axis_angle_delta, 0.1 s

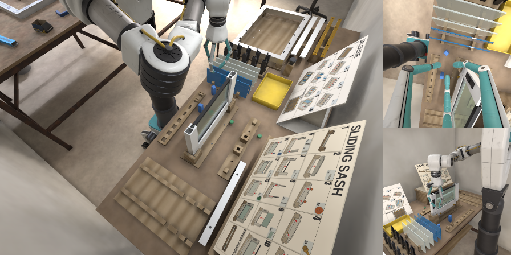R 333 63 1008, -1 0 -100, 93 -36 -1, 36, tips 0 -25 200, 21 12 200, -21 12 199. Base. Camera 610 -532 1590, -31 40 -86, 86 51 -7

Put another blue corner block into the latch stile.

position: -0.6 1.3 -4.7; rotation: 0.00 -0.04 -1.00 13.7; gripper: 3.6; thumb: 0.0 0.0 0.0; index: 0.0 0.0 0.0; middle: 0.0 0.0 0.1
base: 0.0 0.0 0.0
